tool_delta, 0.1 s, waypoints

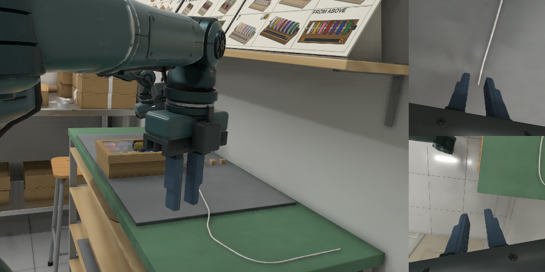R -13 202 494, 0 100 2, 69 -1 72, 24. L -148 315 1357, 23 97 12, -86 26 -44, 24. Base. Camera 369, 2 22 97, 100 -9 0

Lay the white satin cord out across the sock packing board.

L500497489501499500500 B500500500
